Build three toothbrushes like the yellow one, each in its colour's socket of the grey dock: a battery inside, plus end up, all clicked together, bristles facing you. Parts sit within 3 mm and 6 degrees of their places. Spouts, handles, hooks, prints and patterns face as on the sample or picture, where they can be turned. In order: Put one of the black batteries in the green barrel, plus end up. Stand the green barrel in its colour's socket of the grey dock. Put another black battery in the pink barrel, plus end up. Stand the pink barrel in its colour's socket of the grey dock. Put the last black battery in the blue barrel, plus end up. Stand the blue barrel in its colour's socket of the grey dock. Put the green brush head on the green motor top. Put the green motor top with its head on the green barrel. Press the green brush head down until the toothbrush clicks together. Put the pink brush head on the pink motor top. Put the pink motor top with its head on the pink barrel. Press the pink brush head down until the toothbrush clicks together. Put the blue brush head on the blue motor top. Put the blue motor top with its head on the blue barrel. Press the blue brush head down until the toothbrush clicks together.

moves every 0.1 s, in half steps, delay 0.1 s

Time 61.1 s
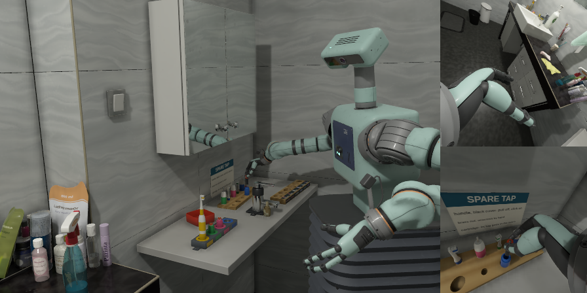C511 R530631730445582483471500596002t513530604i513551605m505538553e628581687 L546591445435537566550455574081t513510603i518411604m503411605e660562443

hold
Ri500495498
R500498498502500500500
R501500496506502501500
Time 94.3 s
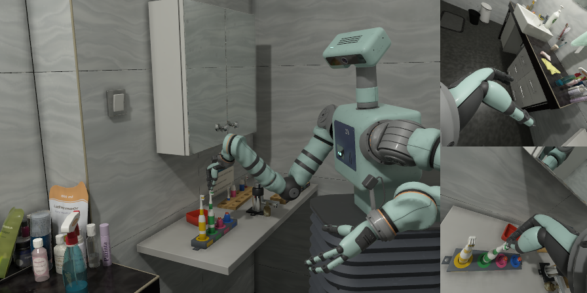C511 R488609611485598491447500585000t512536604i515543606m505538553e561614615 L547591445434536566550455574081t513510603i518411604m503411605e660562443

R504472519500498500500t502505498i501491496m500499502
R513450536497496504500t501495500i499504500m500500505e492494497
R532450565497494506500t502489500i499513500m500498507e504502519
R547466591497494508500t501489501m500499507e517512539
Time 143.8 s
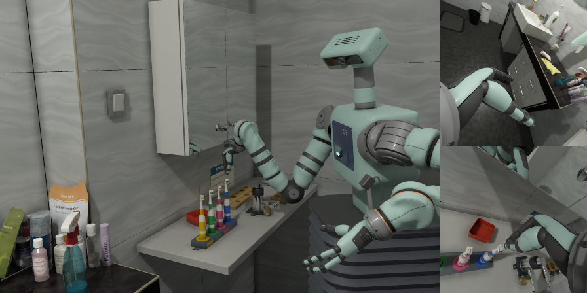C511 R502603638486599492456501590000t513533605i515542605m505537560e566617615 L546591445435537566550455574081t513510603i518411604m503411605e660562444

Rt500505498i500495498
R502498502500500502500m500500499
R502498502i501496499m500500499
Rm500500499
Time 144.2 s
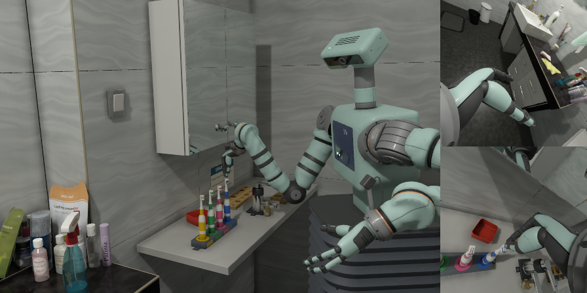C511 R502604638485599492455500589000t512533605i514542605m505537559e567617616 L546591445435537566550455574081t513510603i518411604m503411605e660562443

R502500502m500500499
R504506503t501504499
R504514503
R505518505
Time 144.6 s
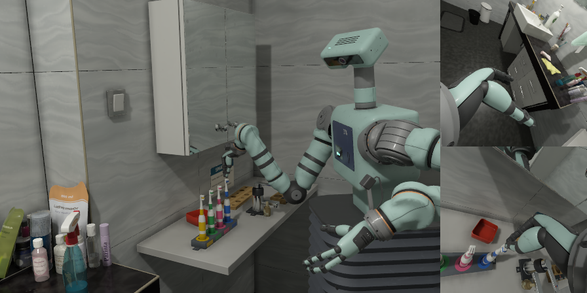C511 R502605638485598492455500589000t512534605i515542605m505537558e568618617 L546591445435537566550455574081t513510603i518411604m503411605e660562443

R505518505
R503520504t501509497i501492497
R501526504t502514495i502486494m500500498
R497532506500500500500e524510529
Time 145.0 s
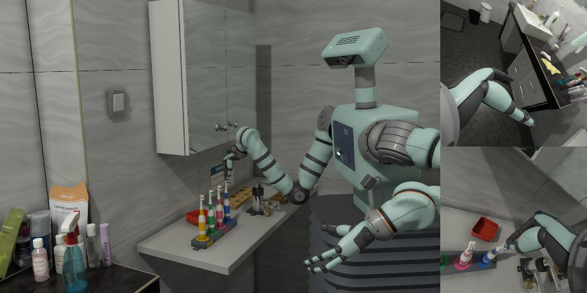C511 R504609638484598492455500589000t512535604i515542605m505537557e571620620 L547591444434536566550455574081t513510603i518411604m503411605e660562443

R497528506i503484493m500500497e520508529
R497530506
Rt502511496m500500498
Rm500501498
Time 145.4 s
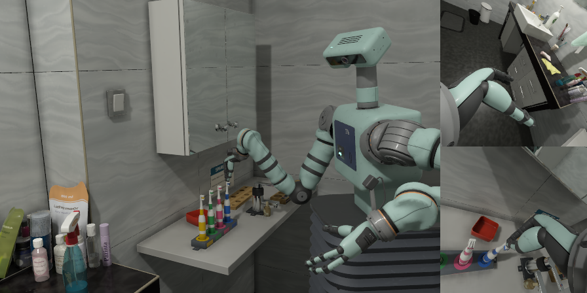C511 R504609638483598492455499589000t512537603i514543606m505537555e572620622 L547591444434536566550455574081t513510603i518411604m503411605e660562443

hold
R493528505
R495516505
R496500503500502498500
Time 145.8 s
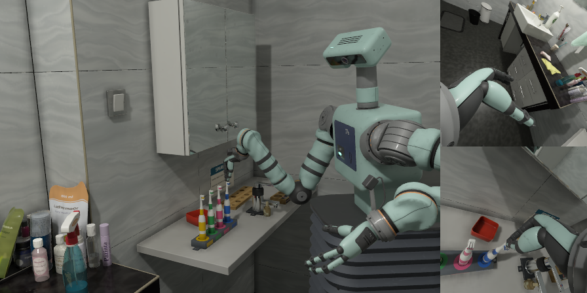C511 R504609639484598492455500589000t512537603i514543605m505538553e572620621 L547591444434536566550455574081t513510603i518411604m503411605e660562443

R499474494500506500500t502504498i502492497m500499502
R505450478500510502500t502491500i500509500m500500505e468480449
R514450453499520508500t502482500i499520501m500499509e477482443
R518470436496530512500t501482500i498521500e499492443
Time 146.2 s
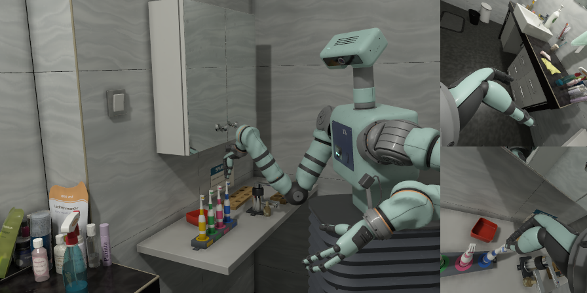C511 R504603636482598492461500592000t512531604i515545605m505537556e567617612 L546591445435537566550455574081t513510603i518411604m503411605e660562443

R517498436494530517500m500500502e523506467
R509520445493526523500t500494500m500500502e538518499
R505540462495524526500m500500501e546526532
R501556478495524526500
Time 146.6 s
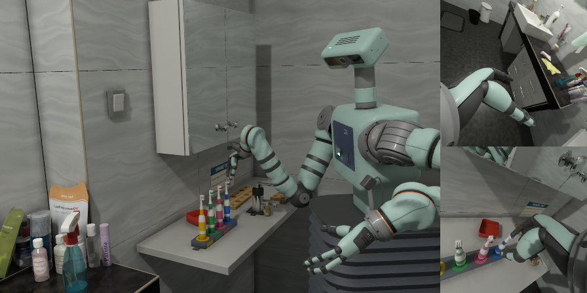C511 R506604622466594494481499598022t513516604i513563605m505537562e574620611 L546591444435537566550455574081t513510603i518411604m503411605e660562443

R497564496495526526500
R495566509497528524500e546518530
R494560515499528520500
R494548513500524514500
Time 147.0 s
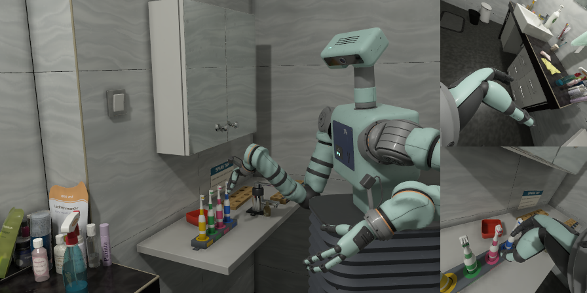C511 R504619622448585503505499600022t513515604i513564605m505537562e584624618 L546591445435537566550455574081t513510603i518411604m503411605e660562443

R494532511499518510500
R497520510499512506500
R499508506500506502500
hold
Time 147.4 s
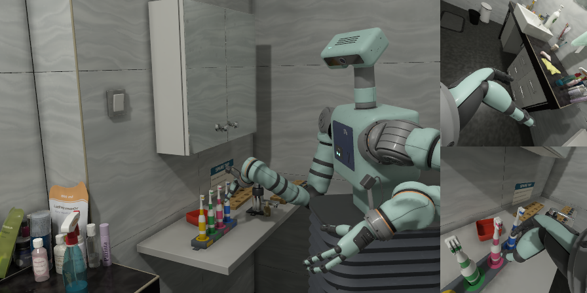C511 R503624623444582508515500599022t513515604i513564605m505537562e585625619 L546591445435537566550455574081t513510603i518411604m503411605e660562443

hold
R492510503
R483524504
R477532505
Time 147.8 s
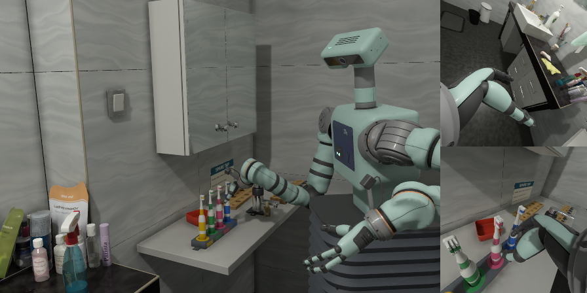C511 R502626624444583509515500599022t513515604i513564605m505537562e584624620 L546591445435537566550455574081t513510603i518411604m503411605e660562443

R473536507
R477532507e487496521
R485522504e490496517
R494510503
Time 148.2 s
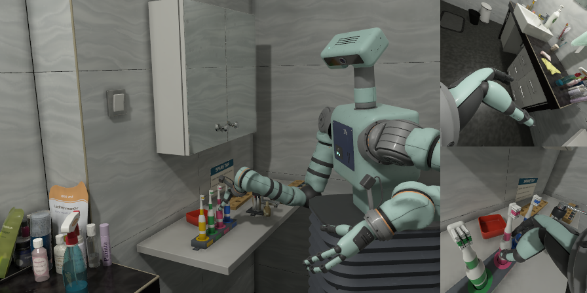C511 R496634625444583509515500599022t513515604i513564605m505537562e582624623 L546591445435537566550455574081t513510603i518411604m503411605e660562443

hold
R502498500
Rt500503500i500498500
Rt500505500i500495500
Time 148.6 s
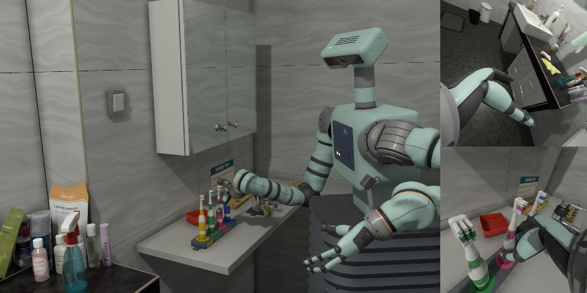C511 R496635625444583508515500599022t513515604i513564605m505537562e582624623 L546591445435537566550455574081t513510603i518411604m503411605e660562443

hold
Rt500504500i500496500
Rt500504500i500496500
Ri500496500
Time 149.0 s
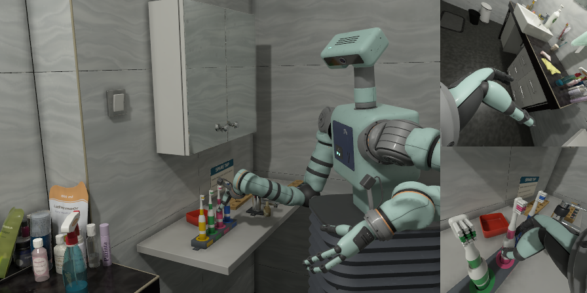C511 R496635625444583508515500599014t513521604i513558605m505537562e582624623 L546591445435537566550455574081t513510603i518411604m503411605e660562443

Rt500503500i500496500
Rt499500500i500499500
Rt500508498i501492498m500500499
Rt501515495i502485495m500500497
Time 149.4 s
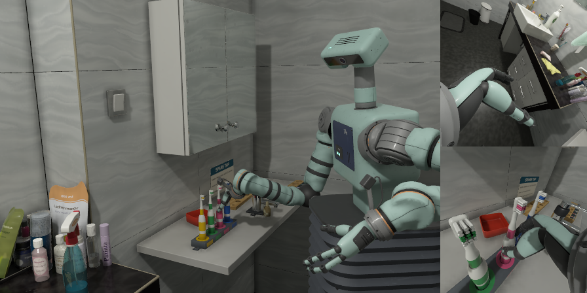C511 R496635625444583508515500599011t513522604i513556605m505537562e582624623 L546591445435537566550455574081t513510603i518411604m503411605e660562443

Rt502520493i503481493
Rt502519494m500500497
Ri503481493m500500497
hold
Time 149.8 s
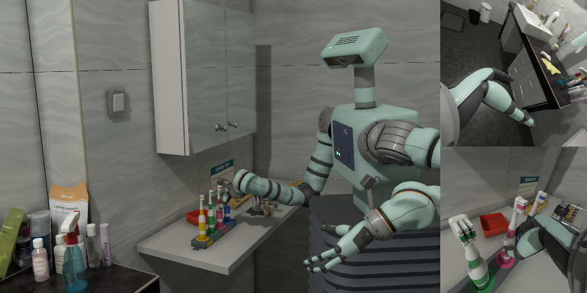C511 R496635625444583508515500599010t513523604i514555605m505537558e582624623 L546591445435537566550455574081t513510603i518411604m503411605e660562443

Rt502519494m500500497
hold
R502492502
R502488502m500500498
R500486502
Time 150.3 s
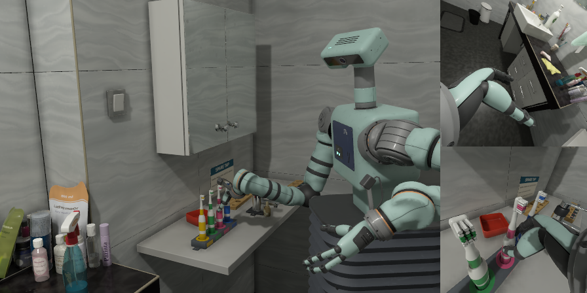C511 R496634625444583508515500599010t513524604i514555605m505537555e582624623 L546591445435537566550455574081t513510603i518411604m503411605e660562443

R500488502
R502492502t503519494m500501499
hold
hold
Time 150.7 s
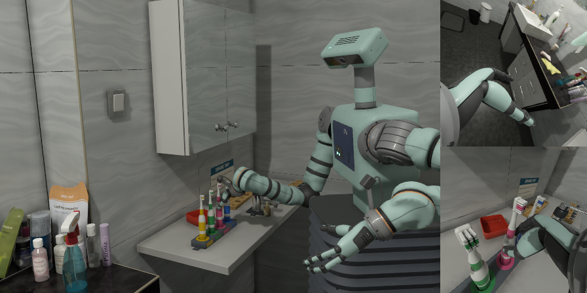C511 R496632624444583508515500599010t513524604i514555605m505537553e581623622 L546591445435537566550455574081t513510603i518411604m503411605e660562443

R502502500500498500500
R502508500500496500500
R502510500
R502508500500498500500t502514496i501486496
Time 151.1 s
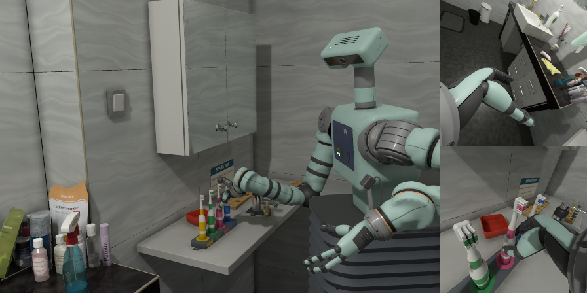C511 R496634624444583507513500599010t513524604i514555605m505538553e582624624 L546591445435537566550455574081t513510603i518411604m503411605e660562443

R502504502t501505499i500495499
Rt500499500i500501500
Rt500499500
Rt500498500i501501500
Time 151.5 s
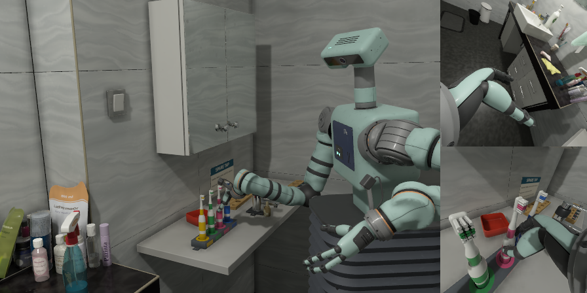C511 R496635624444583507512500599014t513521604i514557605m505538553e582624624 L546591445435537566550455574081t513510603i518411604m503411605e660562443

Rt500498500i501502500
Rt500495500i500505500m500500501
Rt500495500i499505500m500499505
Rt499496500i498503500m500500505
Rm500500505
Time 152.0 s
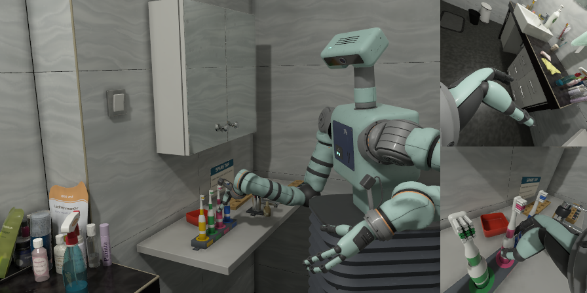C511 R496635624444583507512500599021t513516604i513562605m505537558e582624624 L546591445435537566550455574081t513510603i518411604m503411605e660562443

Ri499501500m500500505
hold
hold
hold
R508488499
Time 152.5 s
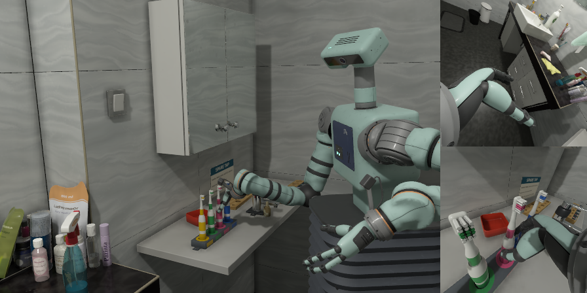C511 R496635624444583507512500599021t513516604i513563605m505537562e582624624 L546591445435537566550455574081t513510603i518411604m503411605e660562443

R518474498
R533460492500502502500
R546454484500504502500
R556462471
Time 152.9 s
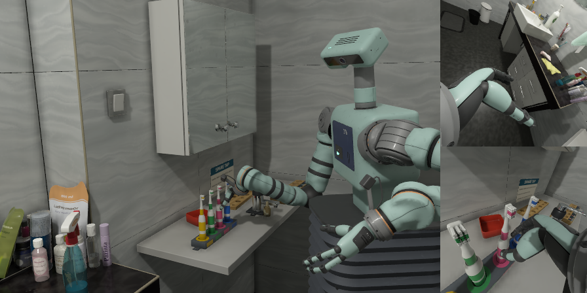C511 R502627622444582508514500599021t513516604i513563605m505537562e586625619 L546591445435537566550455574081t513510603i518411604m503411605e660562443

R560474461e536506468
R545484466500498502500e526504487
R527492477e519504496
R513498490500498500500
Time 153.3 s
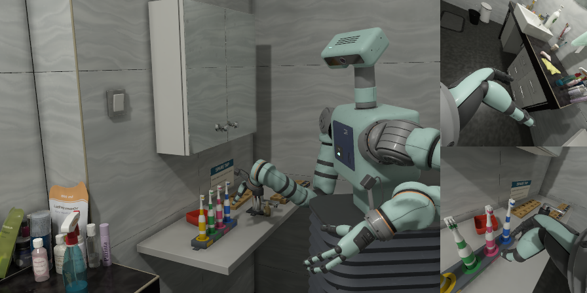C511 R512624615443582507513500599021t513516604i513563605m505537562e592626615 L546591445435537566550455574081t513510603i518411604m503411605e660562443

hold
hold
R502498502
R502498502
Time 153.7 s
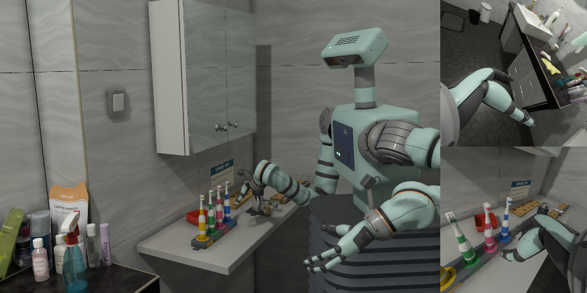C511 R512624614443582507512500599021t513516604i513563605m505537562e593626615 L546591445435537566550455574081t513510603i518411604m503411605e660562443

hold
hold
hold
hold
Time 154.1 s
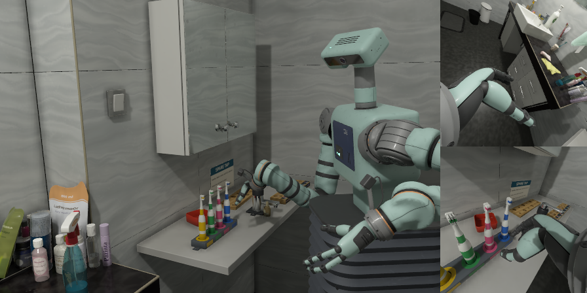C511 R513624614443582507512500599021t513516604i513563605m505537562e593626615 L546591445435537566550455574081t513510603i518411604m503411605e660562443

hold
hold
hold
hold
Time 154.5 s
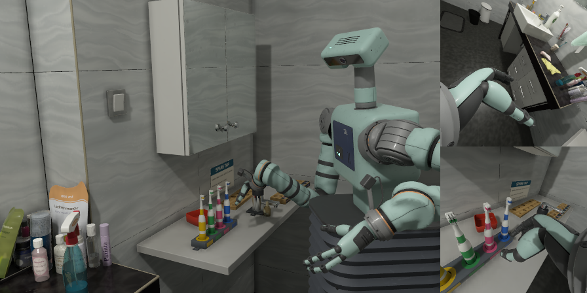C511 R513624614443582507512500599021t513516604i513563605m505537562e593626615 L546591445435537566550455574081t513510603i518411604m503411605e660562443

done
